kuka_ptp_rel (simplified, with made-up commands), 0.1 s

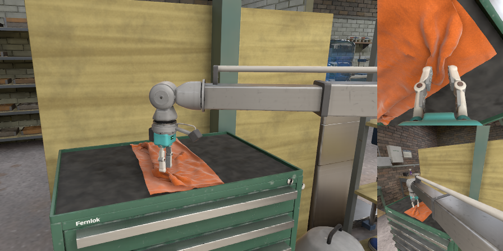R joints -50 254 258 0 -90 18, 692 756 1004, 0 0 -100, -53 85 0, 23. Torso joints 699. Camera 56 1113 1306, 80 -55 -25, -56 -83 0

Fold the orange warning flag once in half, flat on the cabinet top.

SET_torso({t1 -5.9})
